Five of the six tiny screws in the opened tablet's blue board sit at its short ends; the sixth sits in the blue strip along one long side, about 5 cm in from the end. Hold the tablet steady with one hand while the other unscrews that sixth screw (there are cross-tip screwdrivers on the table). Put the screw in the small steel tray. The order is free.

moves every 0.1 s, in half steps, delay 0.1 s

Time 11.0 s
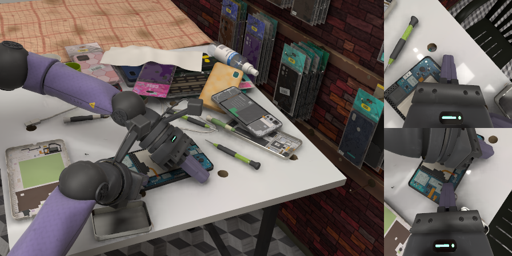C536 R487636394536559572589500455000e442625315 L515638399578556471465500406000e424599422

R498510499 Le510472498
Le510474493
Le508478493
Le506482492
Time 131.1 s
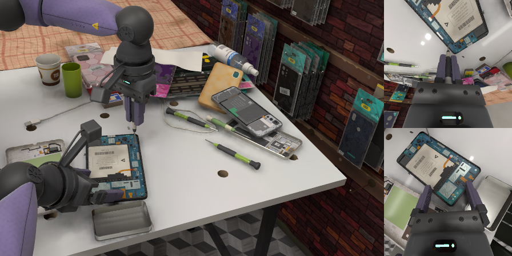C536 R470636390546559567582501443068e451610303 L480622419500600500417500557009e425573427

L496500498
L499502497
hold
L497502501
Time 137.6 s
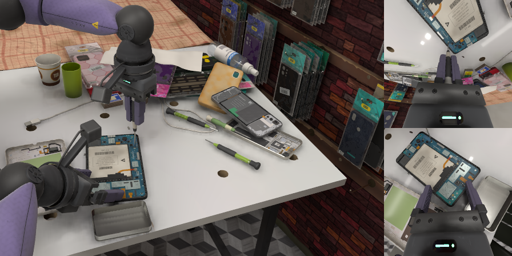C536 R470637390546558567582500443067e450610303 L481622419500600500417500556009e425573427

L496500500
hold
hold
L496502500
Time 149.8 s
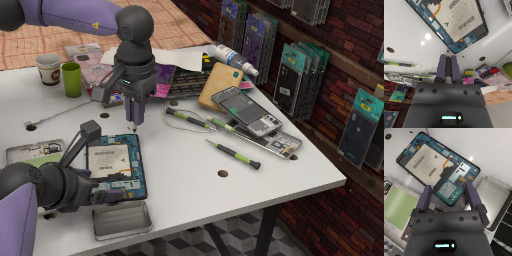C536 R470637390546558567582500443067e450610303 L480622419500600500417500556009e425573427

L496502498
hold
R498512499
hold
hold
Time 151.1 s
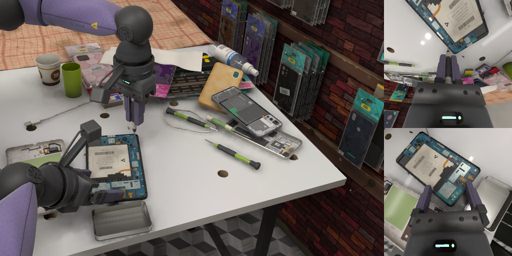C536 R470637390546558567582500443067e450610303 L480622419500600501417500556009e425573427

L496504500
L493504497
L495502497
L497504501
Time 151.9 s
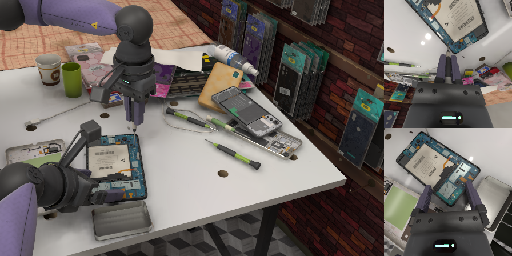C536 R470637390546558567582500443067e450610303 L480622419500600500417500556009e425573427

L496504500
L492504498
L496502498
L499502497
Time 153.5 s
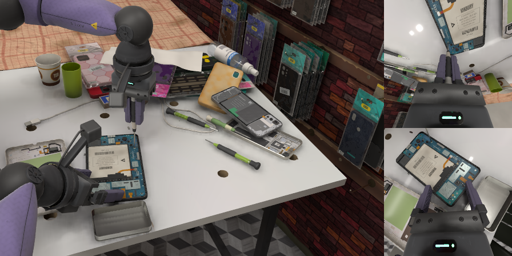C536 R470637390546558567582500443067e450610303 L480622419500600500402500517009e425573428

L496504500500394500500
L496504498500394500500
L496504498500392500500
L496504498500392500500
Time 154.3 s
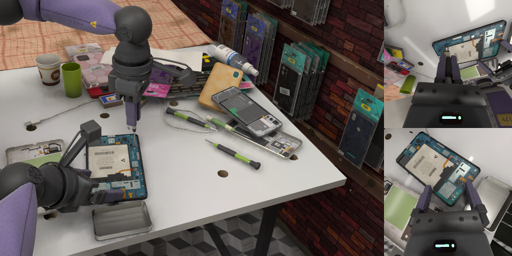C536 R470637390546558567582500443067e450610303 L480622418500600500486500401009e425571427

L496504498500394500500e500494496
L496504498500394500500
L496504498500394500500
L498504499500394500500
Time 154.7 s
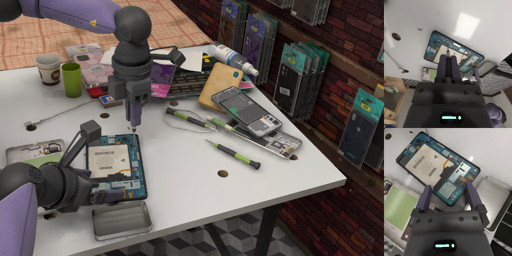C536 R470637390546558567582500443067e451610303 L480622418500600500562500421009e424569427

L498504499500394500500
R498512499 L498504499500394500500
L498504499500394500500
L498504499500392500500
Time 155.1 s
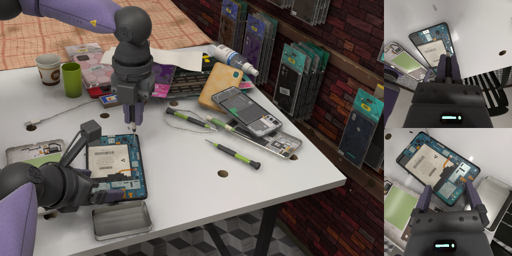C536 R470637390546558567582500443067e451610303 L480622418500600500599500489009e425568426

L498504499500394500500
R498514499 L498504499500394500500
L497504501500394500500
L497504501500400500500
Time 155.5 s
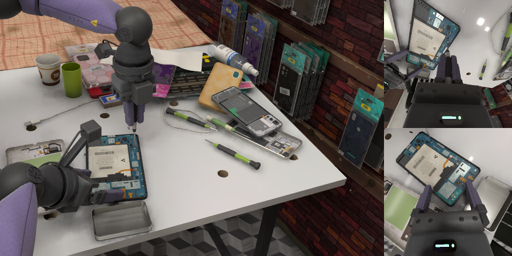C536 R470637390546558567582500443067e451610303 L480622418500600501577499564009e425567425

L497504501499438502500
L497504501500478500500
hold
hold
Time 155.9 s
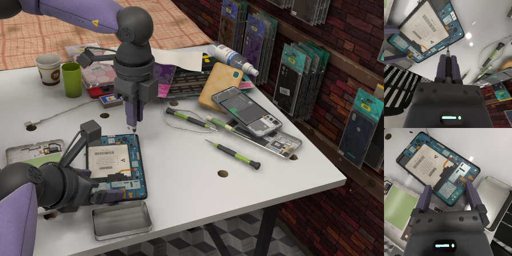C536 R470637390546558567582500443067e451610303 L480622418500600501548499588009e425567425

hold
L496500498
L496498498
L497494501
L497488501
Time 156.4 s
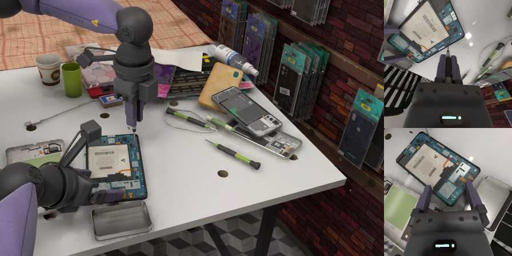C536 R470637390546558567582500443067e451610303 L480622418500600501548499588009e425567425

R498512499 L496486498
L496490498
L496492500
hold
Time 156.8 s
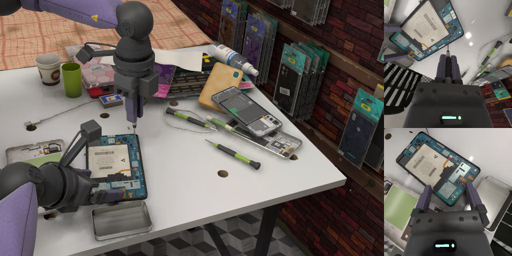C536 R470637390546559567582500443067e451610303 L481620418500600501548499588009e425566425

hold
R498514499
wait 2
L498496499500516500500
L496494498500534500500
L496492500498558499500
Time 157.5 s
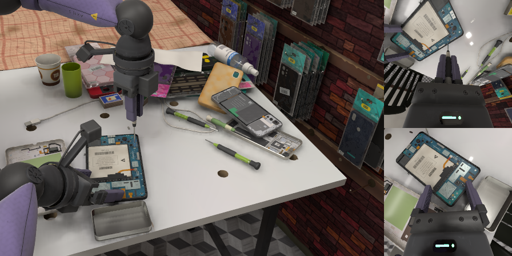C536 R470637390546558567582500443067e451610303 L481619418500600501552499586009e425565425

L496488500498580499500
L496486500500592500500e504500495
R498512499 L496486500500596500500e505498494
R498508499 L496484500500598500500
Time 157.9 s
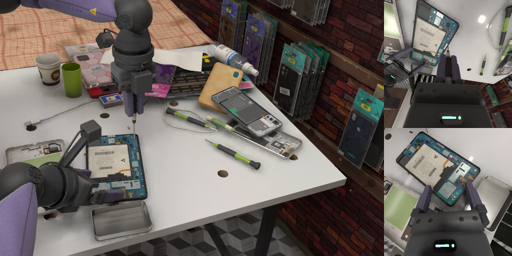C536 R470637390546558567582500443067e451610303 L480617418500600500589500545009e424565425

R498498499 L496484500500600500500
R496484498498500504500 L496484500500600500500
R496468500502502505460 L494484499501600498500
R494458504508508515460 L492484498499600497500
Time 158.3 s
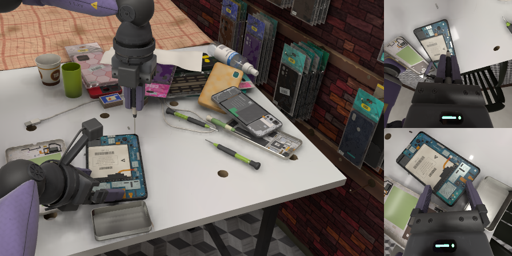C536 R471635390545560566582501443068e451609303 L480614418499600499596500471009e424564425

R492456507514512526460 L493486501500600500500
R492454512522518539500 L495488502500600500500
R491454514526522548473 L496488500499598497500
R489454515527524550500e508492510 L492488498499590493500
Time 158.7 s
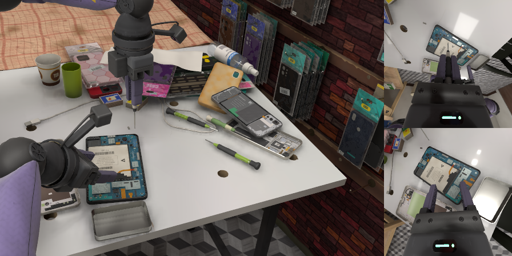C536 R470626391540561569574523437038e453607304 L480610418500600500549500413009e424564426

R489454515529526551500 L488488497498576486500
R491454515529526551500 L484488492491548472500
R491452515529524551500 L478488490483524457500
R491452515530524549500 L475484486476506447500
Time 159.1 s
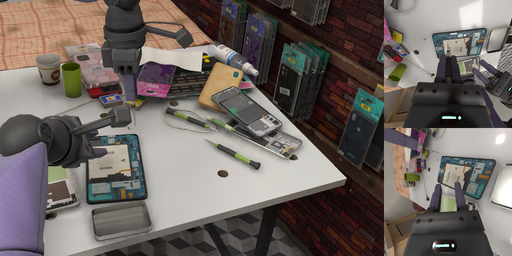C536 R468616394530558575544561435026e454606306 L479608417511599495496496400009e418562434

R491452515529526551500 L473482483471496443500e415508575
R491452514529526551500 L473482483469492444500
R493452515530526549500 L473480483469492444500
R494454513528524548500 L473478483470492442500
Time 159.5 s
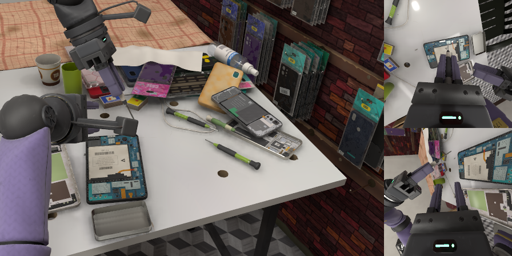C536 R467605398524551583503585447026e454608310 L474604414550583477489480403009e400563451

R495458511525522545500e503506521 L470478484470492442500
R494468508520516533500 L470480484471492445500
R496478505514510522500 L473480483473494450500
R497490501506506511500 L478482485480496462500
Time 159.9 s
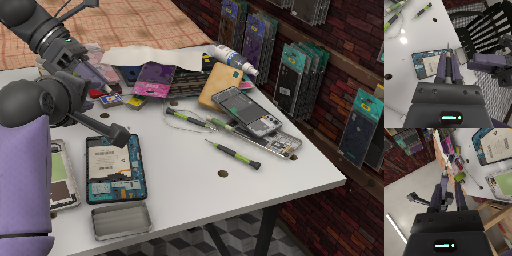C536 R466596401523542588468588466026e455609314 L468600411581547467483464408009e383573459

L484488492489498475500
L493494497495498487500
hold
hold
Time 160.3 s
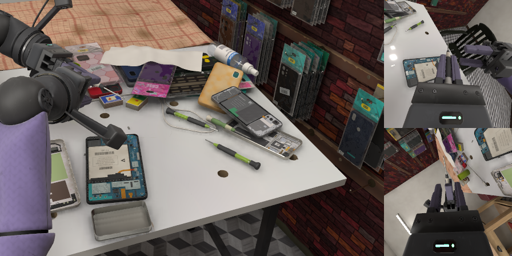C536 R465595401523541588462587469026e455610315 L464597410590526464477458412009e377582460

hold
hold
L499498497500502500500
R499500502
R501502507
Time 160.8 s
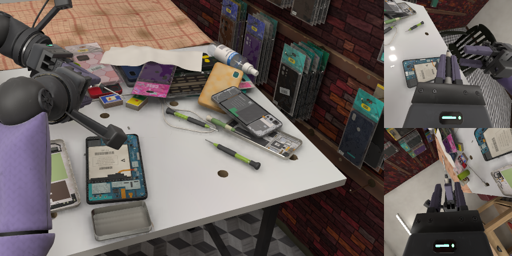C536 R466595401523541588462587469026e455610315 L464597410590526464477458412009e377582460

R502504514 L498500499
R503508521501500498500
R505510527
R507510528
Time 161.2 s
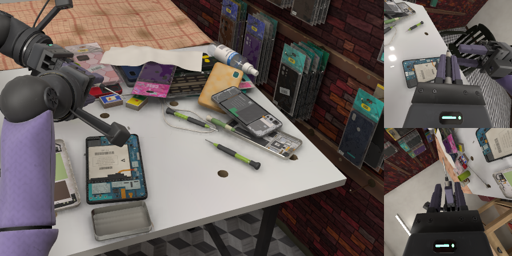C536 R466597404523541588463588469026e455611318 L464597410590526464477458412009e377582460

R504508524
R501504516
R501502507
R499500502
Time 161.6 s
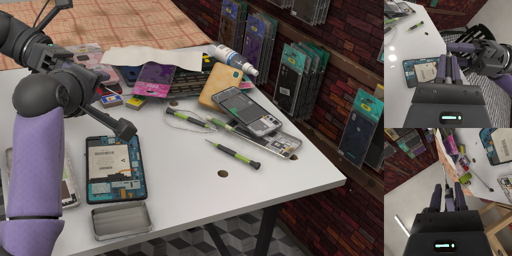C536 R468599410523541588463588469026e455612323 L464597410590526464477458412009e377582460

hold
hold
R499498497500500500474
hold
hold
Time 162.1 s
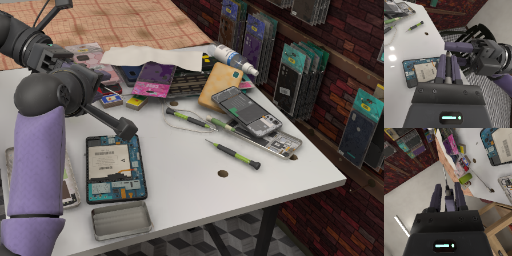C536 R468599411523541588463588469026e455612323 L464597410590526464477458412009e377582460

hold
hold
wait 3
L497498497501500498513
hold
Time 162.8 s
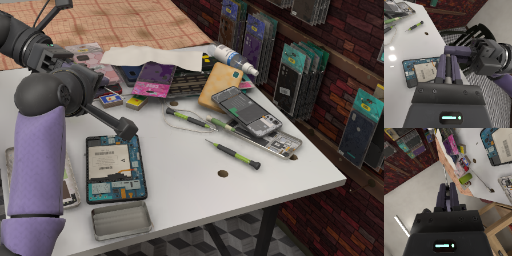C536 R468599411523541588463588469007e455612323 L464597410590526464477458412009e377582460

L499498497500500500500
hold
hold
hold
L496500498501500503500
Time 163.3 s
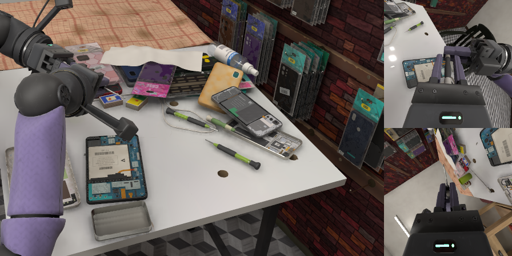C536 R468599411523541588463588469007e455612323 L464597410590526464476458412022e377582460

L496500498503502508500
L496498498505506513500
L494498499506510520500
L493498501507512528500
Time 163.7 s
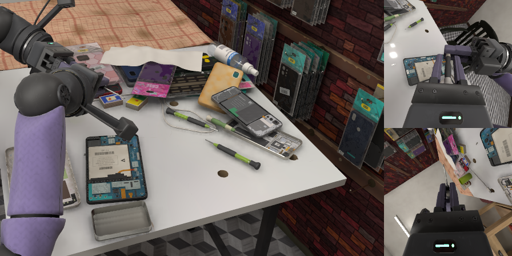C536 R468599411523541588463588469007e455612323 L464597410587532462477459412022e377579460

L491496500508514530500
L489494499508514530500
L488496501507514532500
L489496499507516532500
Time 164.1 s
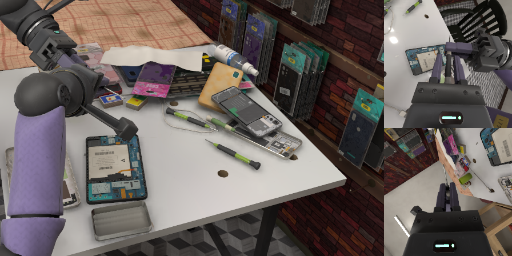C536 R468599411523541588463588469007e455612323 L463596411574551457477459412022e378569459

L487494499507516532500
L487496499508514530500
L487496499507514528500
L489496499506512525500
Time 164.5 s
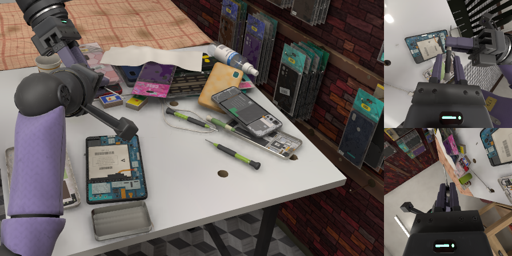C536 R468599411523541588463588469007e455612323 L460596412555570453477459412022e383565457

L493496501505508518500
L496496500502504510500
L496498498
hold
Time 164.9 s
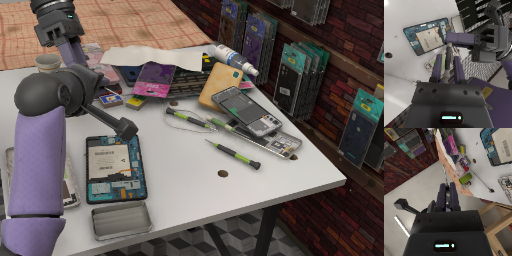C536 R468599410523541588463588469007e455612323 L459595412541578452477458412022e387563456

L499500497500500500478
hold
hold
hold
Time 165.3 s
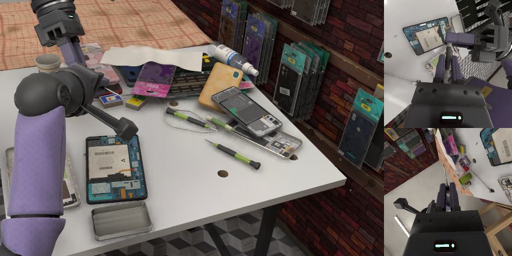C536 R468599411523541588463588469007e455612323 L459595412541578452477458412009e388563456

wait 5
L497498497
L498498495
hold
hold
hold
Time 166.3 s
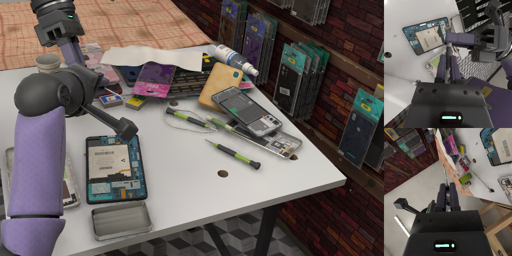C536 R468599410523541588463588469007e455612323 L459595412541578452477458412009e388563456

R498500499500500500519
hold
hold
R498498499 L499498497
hold
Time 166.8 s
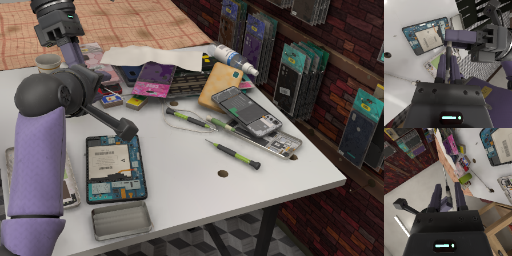C536 R468599410523541588463588469026e455612323 L459595412541578452477458412009e388563456

hold
R496496494
R494492484
R491488472501500498500
R488486459498498495500
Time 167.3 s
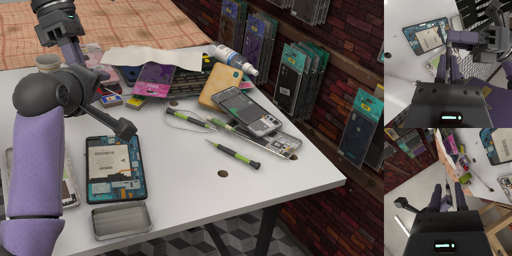C536 R468598409523541588463588469026e455611322 L459595412541578452477458412009e388563456

R489494457493494486540 L497506503503496497500
R494508464486488474540 L495518511506490496500
R497524472478480461540 L492536527514482493500
R501536478474476452540 L489556548522472490500
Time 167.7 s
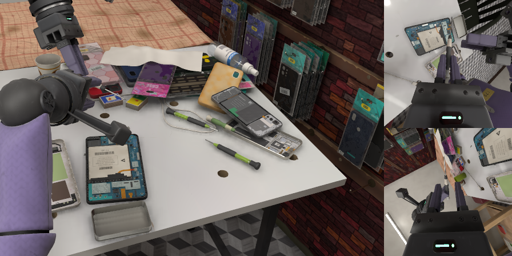C536 R466598401524543587475589463027e455610314 L459597413543578455479460411009e386563456

R504542482471474449526 L484570559526464488500
R505544485470474446500e503482479 L482578562529460485500
R505544485469472444500 L481580564529458485500
R506544483470472446500 L481580564529458485500
